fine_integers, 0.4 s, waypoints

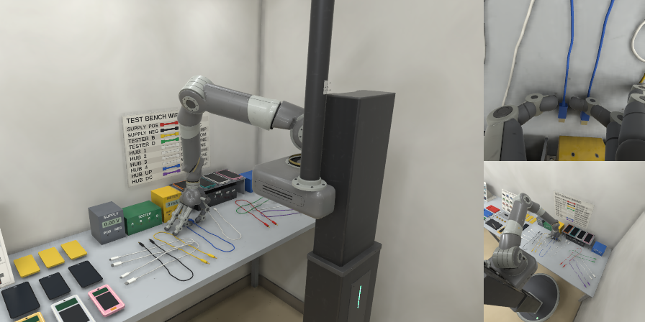R 593 87 3, 0 2 -100, -7 100 2, 19, tips 0 -23 157, 30 121 160, 0 19 159, -30 121 161. Base. Camera -559 854 721, 71 -64 -30, -67 -74 1
59286,8738,336,1036,-31367,-317,1883,0,-2336,15716,3034,12096,16035,0,1877,15889,-3034,12063,16065,0,0,0

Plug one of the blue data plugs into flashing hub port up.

59283,8777,268,1037,-31364,-307,1077,0,-1843,15814,3034,12444,15708,0,1482,16024,-3034,12463,15668,3,0,12
